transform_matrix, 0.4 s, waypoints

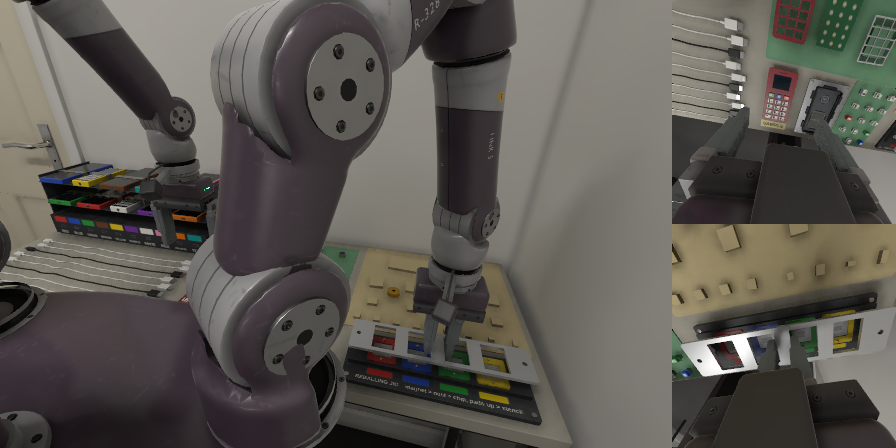R 266 -366 52, -1 0 -100, -2 -100 0, 19. L 332 92 144, 0 0 -100, 0 -100 0, 94. Base. Camera -127 -286 438, 88 19 -44, 22 -98 1
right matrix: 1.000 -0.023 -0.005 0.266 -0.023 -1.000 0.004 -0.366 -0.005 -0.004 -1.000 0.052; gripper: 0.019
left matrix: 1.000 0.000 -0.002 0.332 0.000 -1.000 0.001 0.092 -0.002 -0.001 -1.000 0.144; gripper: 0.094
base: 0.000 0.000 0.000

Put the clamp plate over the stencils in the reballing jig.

right matrix: 1.000 -0.023 0.001 0.266 -0.023 -1.000 0.000 -0.366 0.001 0.000 -1.000 0.049; gripper: 0.011
left matrix: 1.000 0.000 -0.001 0.332 0.000 -1.000 0.001 0.092 -0.001 -0.001 -1.000 0.143
